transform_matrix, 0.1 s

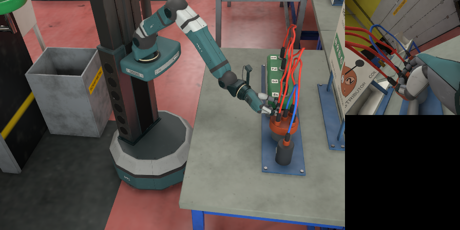R 817 -128 130, 88 42 -20, 42 -91 -4, 2, tips 18 35 105, 19 58 108, 6 45 63. Base. Camera 1135 -1141 1029, -48 57 -67, 81 58 -8
matrix: 0.199 0.422 0.885 0.817 0.044 -0.906 0.422 -0.128 0.979 -0.045 -0.198 0.130; gripper: 0.002; thumb: 0.018 0.035 0.105; index: 0.019 0.058 0.108; middle: 0.006 0.045 0.063
base: 0.000 0.000 0.000

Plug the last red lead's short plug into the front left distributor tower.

matrix: 0.210 0.422 0.882 0.817 0.041 -0.905 0.423 -0.128 0.977 -0.053 -0.207 0.115; gripper: 0.000; thumb: 0.020 0.054 0.095; index: 0.023 0.036 0.092; middle: 0.006 0.045 0.062
